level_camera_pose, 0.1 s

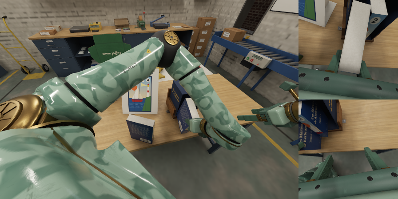R 426 361 262, -20 82 53, 93 -1 37, 80. L 205 425 273, -7 75 66, 100 1 9, 34. Base. Head 41 46. Camera 582, 0 72 70, 100 0 0
R606590316480582553593499537080 L551606318493575566600501509034 B500500500 E500500

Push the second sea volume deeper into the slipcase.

R607590315 L553606320490574566599500515024
